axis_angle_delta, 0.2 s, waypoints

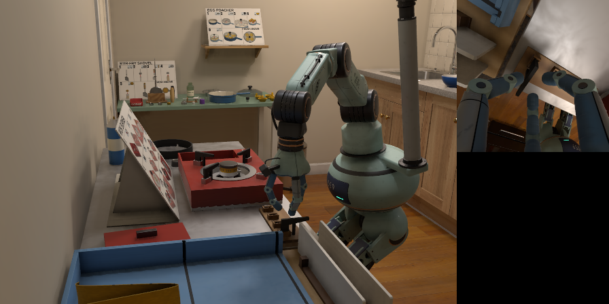R 454 448 86, 0 0 -100, -10 -100 0, 30, tips 0 -23 147, 20 12 146, -20 12 146. Base. Camera 917 1371 535, -30 -91 -29, -95 31 0

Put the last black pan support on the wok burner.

position: 0.1 -0.1 -1.8; rotation: 0.00 0.00 -1.00 1.0; gripper: 3.0; thumb: 0.0 0.0 0.0; index: 0.0 0.0 0.0; middle: 0.0 0.0 0.0
base: 0.0 0.0 0.0
